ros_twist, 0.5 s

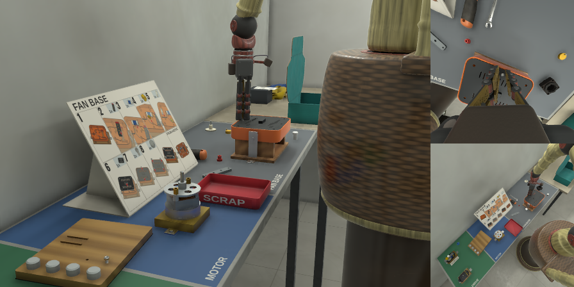R 545 -257 124, 0 0 -100, 58 -82 0, 15. Base. Camera -88 995 414, 49 -83 -27, -86 -51 0

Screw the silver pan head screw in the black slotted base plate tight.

twist: {linear: {x: -0.007, y: 0.003, z: 0.000}, angular: {x: -0.01, y: -0.02, z: 1.95}}
gripper: {position: 0.015}
cmd_vel: {linear: {x: 0.000, y: 0.000}, angular: {z: 0.000}}
